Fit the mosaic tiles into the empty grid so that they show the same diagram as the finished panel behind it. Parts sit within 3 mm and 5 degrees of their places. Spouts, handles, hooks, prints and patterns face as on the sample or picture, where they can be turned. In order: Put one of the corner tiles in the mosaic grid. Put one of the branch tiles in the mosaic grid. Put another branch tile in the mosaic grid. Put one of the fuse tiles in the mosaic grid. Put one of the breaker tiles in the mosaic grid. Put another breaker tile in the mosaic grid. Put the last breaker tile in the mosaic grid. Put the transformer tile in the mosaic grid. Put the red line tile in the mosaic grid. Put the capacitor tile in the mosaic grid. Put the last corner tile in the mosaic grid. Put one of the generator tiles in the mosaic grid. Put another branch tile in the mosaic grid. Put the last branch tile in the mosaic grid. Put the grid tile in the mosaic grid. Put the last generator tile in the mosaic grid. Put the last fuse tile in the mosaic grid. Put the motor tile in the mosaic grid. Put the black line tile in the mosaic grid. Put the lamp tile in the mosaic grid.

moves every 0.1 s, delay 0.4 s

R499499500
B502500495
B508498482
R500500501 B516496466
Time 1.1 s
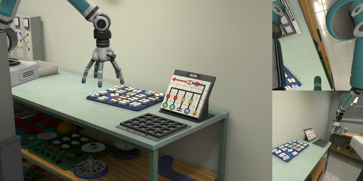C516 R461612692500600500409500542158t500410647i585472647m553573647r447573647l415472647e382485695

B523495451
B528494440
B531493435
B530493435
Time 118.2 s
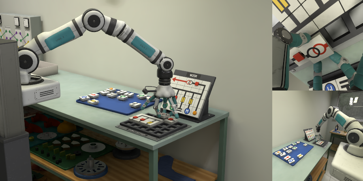C516 R531667732498600493570507571049t500466646i612464629m519526646r481526646l388464629e448549722

R499500499500500501500
R500502499
R500504499
R499504499
hold
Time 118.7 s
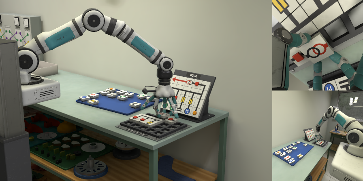C516 R531667732498600493570507571049t500466646i612464629m519526646r481526646l388464629e448548722

R499500500499499500500
Rt500502501m501501501r499500501
Rt500503501m501501502r499501502
Rr499500501
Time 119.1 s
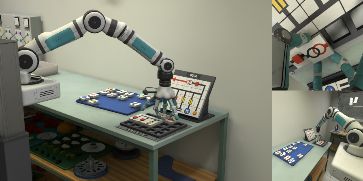C516 R531669732497600493570507571049t500466646i612464629m519526646r481526646l388464629e449550722

Rt500501499m500498499r500499499
Rt500499499m499498498r501498498
Rr500499499
Rt500498499m501500499
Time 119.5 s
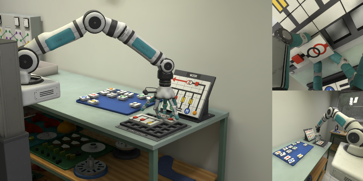C516 R531669732497600492570508571052t500466647i612464629m520528647r480528647l388464629e449551723

Rt500498500r499500500
Rt500496500m502502500r498502500
Rt500493500m503504500r496505499
Rt500493501i501500500r497504500l499500500
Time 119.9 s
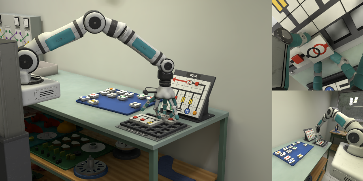C516 R531669732497600492570508571052t500466647i612464629m519528646r481528647l388464629e449551723

Rt500494500i500500501m503503500l500500501
Ri500500501l500500501
Rt500498500i500500501r499501500
Rt500501500
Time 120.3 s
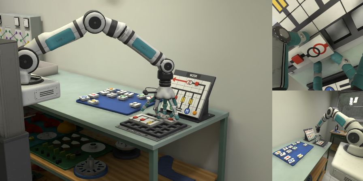C516 R531669732497600492570508571058t500462646i612464629m521529646r479529646l388464629e449551723

Rt500502500
Rt500503500i501500499
R499497500t500501500m499499500r501499500l500500499
R499488501t500503500m497497500r503496500
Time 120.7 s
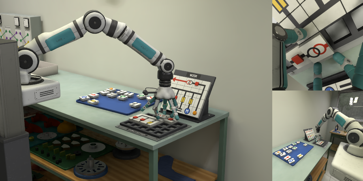C516 R531669732497600492570508571066t500456646i613463629m524532646r477532646l387463629e449551723

R499479501501500499500t500506500m495494500r505493500
R498483498505501498500t500509500m494492500r506491500
R497494494507501497500t500511500m493491500r507491500
R498499495505500498500t500511500m493491500r506491500
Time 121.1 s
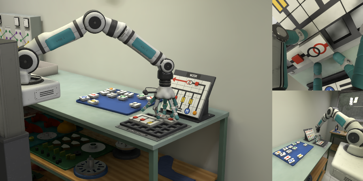C516 R531668732497600492570508571064t500459646i611464631m524532646r477532646l389464631e449550723

R499500499t500510500m497496500r503496500
R499501500t500504500m497496500r502496500
R498501500t500499500m500499500r501499500
R498501500t500506497i500500499m496494497r505494497l497499497
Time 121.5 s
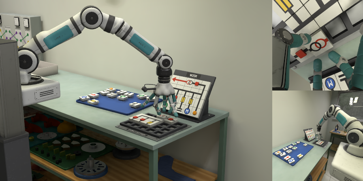C516 R531663731500600499570501571042t500470646i611464631m517523647r484523647l391465633e446545720

R499501500t500501500i502499498m499499500r501499500l496499496
R499502500t500502499i502499498m498498499r502497499
R499503500t500509496i500500499m495492496r505492496l498500499
R499506500t500499501i502499498m501501501r499501501l496499496
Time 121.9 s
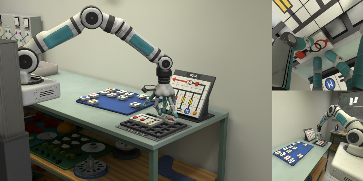C516 R531664731500600499570501571031t500475646i611464631m514519647r487518647l391465633e446545720

R499508499t500500501m500499500r500501500
R499512499t500495503m503505502r496505502
R498515500m502504502r497504502l498499498
R498513500t500496503i501500499m503504503r496505503
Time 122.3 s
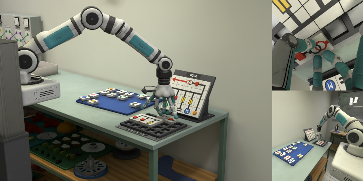C516 R531666731500600499570501571017t500483643i609464632m510513644r491512644l391465633e446546720

Rt500495503m503505503r496505503
Rr495506503
Rt500494504m504506504r495506504
R499510500t500491504m506508504r493509504
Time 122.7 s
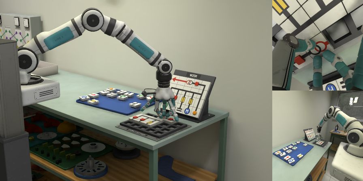C516 R531669731500600499570500571021t500481644i612463629m511515644r490515645l387464629e448548720

R499503500t500485504m509513504r490513504
R498494501t500480504m512517504r487517503
R494479506501501500500t500477502m514519502r486519502
R489465514t500487499m511515499r491512499
R481468527500504500500t500498498m502503498r499502498
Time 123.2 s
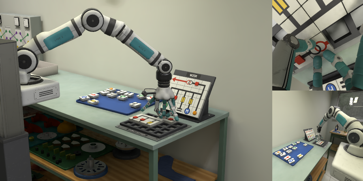C516 R531668731500600499570500571024t500480645i611464631m512516645r488516645l387463629e448548720

R475481539500507500500t500504499m498497499r502497499
R476491546500508500500
R478496549500510500500m498497500r502498500
R481499550500511500500
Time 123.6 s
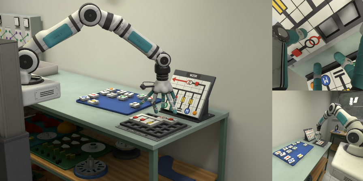C516 R528659735500600500571500570071t500457648i611464631m526536647r474535647l387463629e444542721

R485499550500511500500
R489499551501511500500
R492499552501511500500
R495499552501511500500
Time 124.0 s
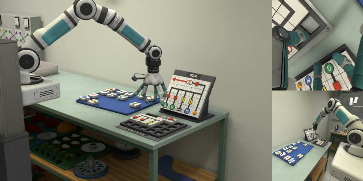C516 R518656756500600499581500559062t500461647i611464631m523532647r477532647l387463629e438536729

R498499552500511500500
R502500552500512500500
R505500552501511500500
R508502551501510500500
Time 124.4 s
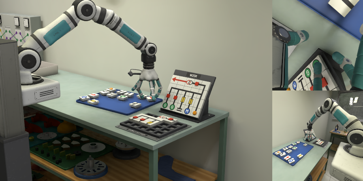C516 R514655778500600499589500545061t500461647i611464631m523531647r477531647l387463629e435538739

R510505549501508500500
R511511542501506500500
R511516535501504500500
R507518523501502499500
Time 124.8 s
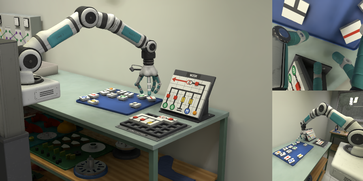C516 R515656802500600499596500529061t500461647i611464631m523531647r477531647l387463629e437548751

R502518509
R501511500
R500504498
R500500499500500500500
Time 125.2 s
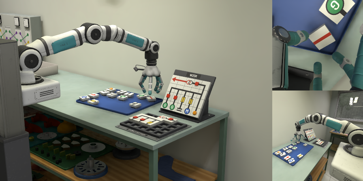C516 R520662819499600499598501521061t500461647i611464631m523531647r477531647l387463629e440569760

hold
hold
hold
hold
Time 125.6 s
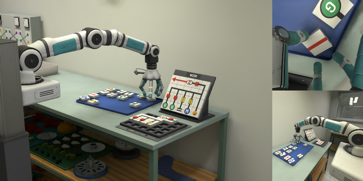C516 R520666821500600500598500521061t500461647i611464631m523531647r477531647l387463629e441575762

hold
R500499498
hold
R499499498
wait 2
R499504499
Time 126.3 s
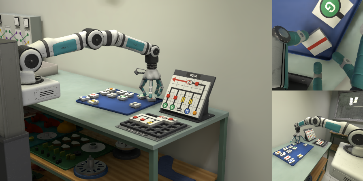C516 R520666821500600500598500521061t500461647i611464631m523531647r477531647l387463629e441576762

R499509499
R499511499
R499510499
R499507499
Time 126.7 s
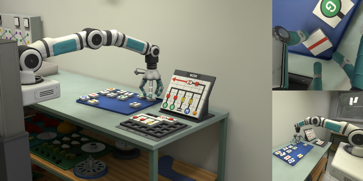C516 R520666820500600500598500521061t500461647i611464631m523531647r477531647l387463629e441576762

R499504499
hold
hold
hold
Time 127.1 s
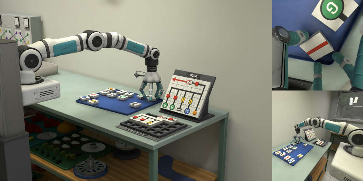C516 R520671820500600500598500521061t500461647i611464631m523531647r477531647l387463629e441579762

Rt500506500i505498494m496495500r503495500l501500500
hold
Ri506498494m497496500r503496500
hold
Rt500504499i505499494m498497500r502497500
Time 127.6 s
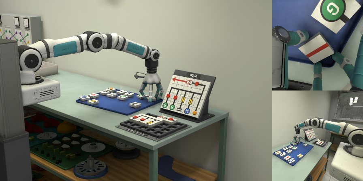C516 R520672821500600500598500521061t500461647i611464631m523531647r477531647l387463629e442580762

Rt500505498i502500498m498496499r503496499
Rt500506497i501500498m497495498r503495499
Rt500507497i503499497m497495497r503494498
Rt500507497m497495497r503494498
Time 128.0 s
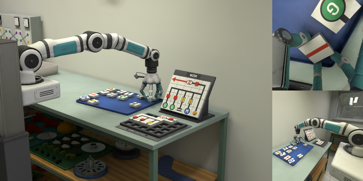C516 R520672821500600500598500521052t500466647i615462627m520528647r480528647l388464629e442580762

Rt500508497m497495497r503494497
hold
hold
R500490499
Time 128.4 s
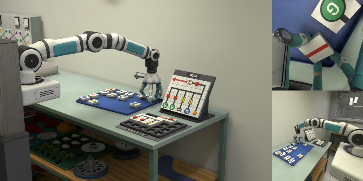C516 R520672821500600500598500521050t500467646i615463627m519527647r481527647l388464629e442580762

R499480497
R497468490
R495461480500498500500
R493464466500496500500
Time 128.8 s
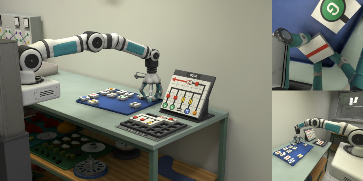C516 R520672821500600500598500521049t500467646i618462624m519527646r481526646l388464629e442580762

R490475454499493500500
R490485448499491501500
R491492446498489501500
R493497445498488501500
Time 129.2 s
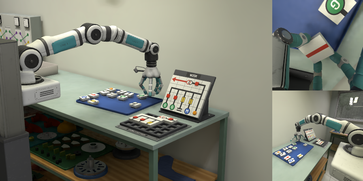C516 R519660817500600500598500522049t500467646i618462624m519527646r481526646l388464629e440566759

R495498445498487501500
R497499444498486502500
R499499445498486502500
R502499445498487501500
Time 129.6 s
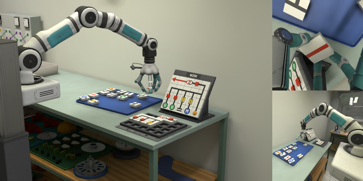C516 R516653795500600499594501534049t500467646i618462624m519527646r481526646l388464629e436546749

R506499446498487501500
R510503447498488501500
R513508449498489501500
R513520458498492501500
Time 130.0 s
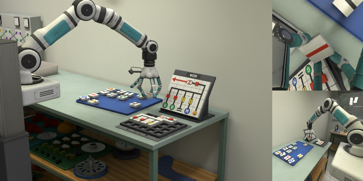C516 R514653771498600496585503553049t500467646i618462624m519527646r481526646l388464629e435537738

R512530470499495501500
R507529484
R502521495
R499510500
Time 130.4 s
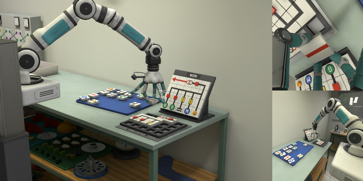C516 R519654748498600494574506568049t500467646i618462624m519527646r481526646l388464629e438536729

hold
hold
hold
hold
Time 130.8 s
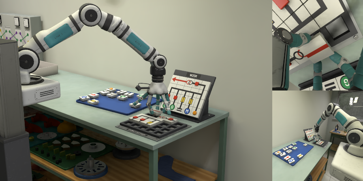C516 R523666740497600493570507571049t500467646i618462624m519527646r481526646l388464629e444543726

hold
R499499501
hold
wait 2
R498500499499499499500
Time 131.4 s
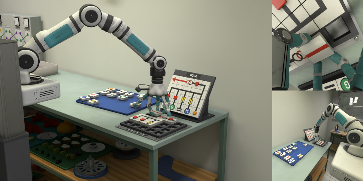C516 R523667740497600493570507571049t500467646i618462624m519527646r481526646l388464629e444544726

R497502499
R498503500499499499500
R499504500
hold
R499500499
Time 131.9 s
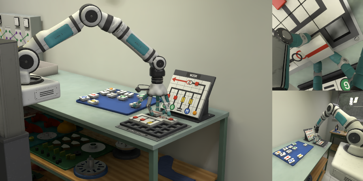C516 R522667740498600492570507571049t500467646i618462624m519527646r481526646l388464629e444544727

Rt500501501i499500500m501500502r500500501
hold
hold
Rt500500499i502499497m499498499r500498499
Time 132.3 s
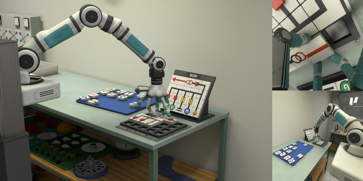C516 R522669740499600491570507571049t500467646i618462624m519527646r481526646l388464629e444544727

Ri504499496m499499498r500498499
Rt500499499r500499499
Rt500499500m500500499r499500499
Rt500498500m501501499r499501499
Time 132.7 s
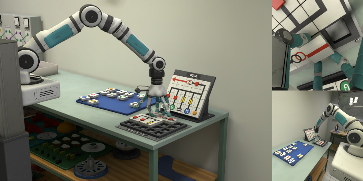C516 R522668740499600491570507571052t500467647i614463628m520528648r481528648l388464629e444544727

Rt500496500m502502499r498502499
Rt500493500i499500501m504505500r496505500
Rt500493501i497501503m504504501l499500500
Rt500494501i496501504r498502501l500500501
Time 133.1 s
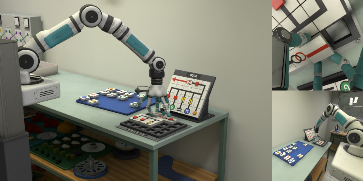C516 R522669740499600491570507571053t500466646i617462624m519528646r480528647l388464629e444544727

Ri497501503l500500501
hold
Ri499500501
Ri499500501
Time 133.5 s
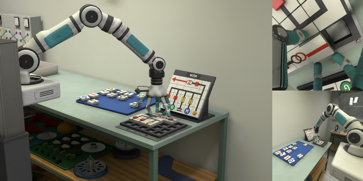C516 R522669740499600491570507572064t500460646i616463626m523532646r477532646l387463629e444544727

hold
R499498500t500501500m499498500r502498500
R499489501t500505500m497496500r504495500l500500499
R499480501501500499500t500509500m495493500r505492500
R498483498505501499500t500511500m494492500r506491500
R498493495509501499500t500511500m493491500r507491500
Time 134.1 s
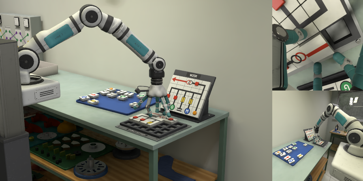C516 R522669740499600491570507572066t500457647i613463629m524533647r477532647l388463630e444544727

R499500495t500511500m494491500r504495500
R499501498t500505500m497495500r504495499
R499501500501500500500t500505500m497496500
R499500500t500507497i498501502m496495497r505493497l497499497
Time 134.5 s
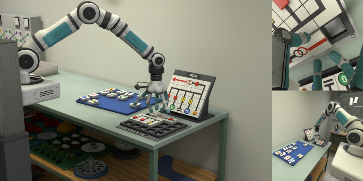C516 R522663740500600496570503571046t500468647i613463629m518525647r482524647l391464633e442540726

R499501499t500501500i499500500m499499500r501499500l496499496
R499501500t500500501l498499498
R499502500t500499501i501500499
R499503500
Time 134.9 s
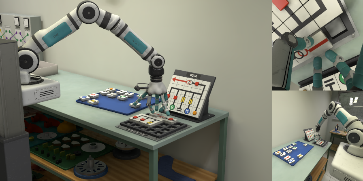C516 R522664739500600500570500571030t500476647i613463629m514518647r487518647l391465633e442540724

R499506500
R499508500
R499512499
R498517499
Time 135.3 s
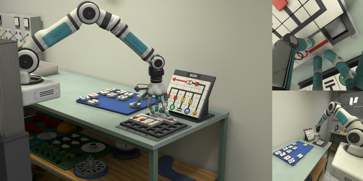C516 R522665739500600500570500571027t500478647i612463629m513518647r488517647l392465634e442540724

R498514499t500499501r499501500
hold
Rt500498502
Rr499501501
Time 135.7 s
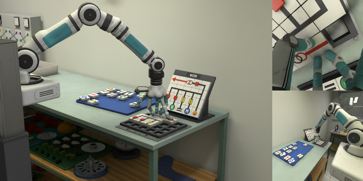C516 R522668740500600500570499571026t500479646i613464629m513517646r488517646l392465634e443542724

R498511499t500494502m502504501r497504501l496499496
R498505500t500490502m504507501r494507501
R497495501t500484502m507512501r491512501
R494478506t500479502m510516501r488515501
R490464514t500484500m508511500
R481468528t500495499m504504500r497505500
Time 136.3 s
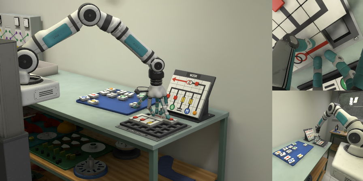C516 R522668739500600500570500571026t500480645i613464629m513517646r488517646l392465634e444543724

R474482540500499500500t500502499r500501500
R473492546t500504500r501499500
R473496547r501499500
R472498547500499500500
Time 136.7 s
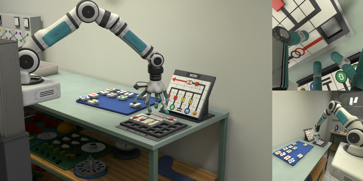C516 R520660743500600500570500571062t500459647i613464629m522531646r477531646l392465634e440537725

R472499546
R472499546
R472500546
R473499546501499500500
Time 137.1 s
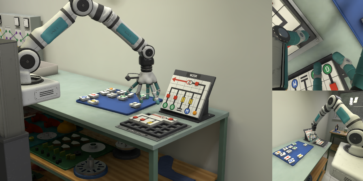C516 R509656762500600500570500572062t500461647i613464629m523532646r477532646l392465634e432532733

R473499545
R473499545500499500500
R472500546500499501500
R472500546501499501500
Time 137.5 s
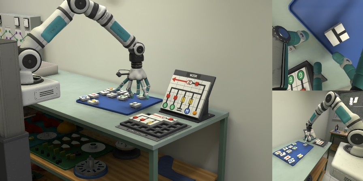C516 R497655782501600500569500572061t500462647i613464629m523532646r477531646l392465634e427530742

R473499546501499500500
R473499545
R473500545500499500500
R473501545
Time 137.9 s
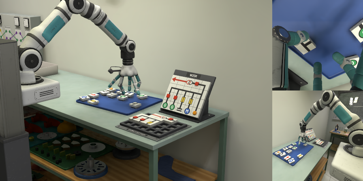C516 R485655802500600499568500573061t500462647i613464629m523531646r477531646l392465634e422531751

R474504545501499500500
R476512541
R480519534
R488521519
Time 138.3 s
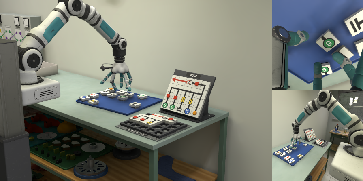C516 R473656823500600499567500574061t500462647i613464629m523531646r477531646l392465634e417535761

R496518505
R500509498
hold
R500499498
